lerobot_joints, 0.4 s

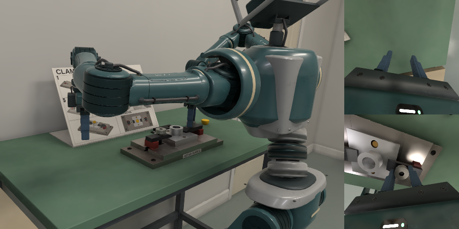R joints 116 16 -117 117 -74 63 61, 341 -29 89, 0 0 -100, 49 -87 0, 35. L joints 110 87 -104 114 -87 95 -91, 359 420 131, 0 0 -100, -88 48 0, 50. Torso joints 380. Base. Camera -401 874 431, 66 -71 -26, -72 -69 7
{"right_j1.pos": 115.9, "right_j2.pos": 16.4, "right_j3.pos": -117.0, "right_j4.pos": 117.0, "right_j5.pos": -74.5, "right_j6.pos": 62.7, "right_j7.pos": 61.3, "right_grip.pos": 32, "left_j1.pos": 109.7, "left_j2.pos": 87.1, "left_j3.pos": -103.9, "left_j4.pos": 114.1, "left_j5.pos": -86.7, "left_j6.pos": 95.0, "left_j7.pos": -91.5, "left_grip.pos": 46, "t1.pos": 380.0, "forward.pos": 0.0, "left.pos": 0.0, "turn_left.pos": 0.0}

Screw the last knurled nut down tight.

{"right_j1.pos": 120.8, "right_j2.pos": 13.6, "right_j3.pos": -121.6, "right_j4.pos": 117.2, "right_j5.pos": -70.6, "right_j6.pos": 57.5, "right_j7.pos": 111.3, "right_grip.pos": 20, "left_j1.pos": 109.7, "left_j2.pos": 87.1, "left_j3.pos": -103.9, "left_j4.pos": 114.1, "left_j5.pos": -86.7, "left_j6.pos": 95.0, "left_j7.pos": -91.5, "left_grip.pos": 46, "t1.pos": 379.9, "forward.pos": 0.0, "left.pos": 0.0, "turn_left.pos": 0.0}
